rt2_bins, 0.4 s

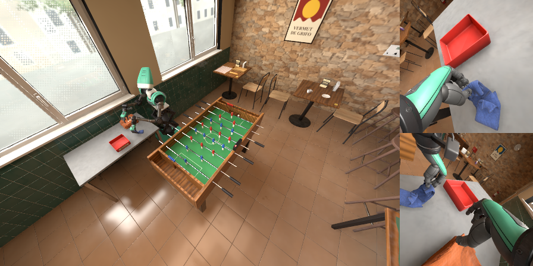R 529 -34 154, 17 13 -98, 75 63 21, 41, tips 15 8 125, 15 85 126, 6 44 75, -10 40 66, -21 39 59. L 514 177 81, -17 -4 -98, -97 -18 18, 0, tips 18 -44 122, 21 -60 126, 5 -56 125, -12 -50 122, -28 -52 109. Base. Camera 635 1816 1436, -41 -53 -74, -74 67 -6

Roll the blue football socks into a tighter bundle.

0 128 128 128 128 128 128 145 128 128 128 128 128 128 128 128 128 128 128 128 128 128 128 144 132 115 126 141 129 255 129 127 127 128 128 128 128 128 128 128 128 128 128 128 128 128 128 128
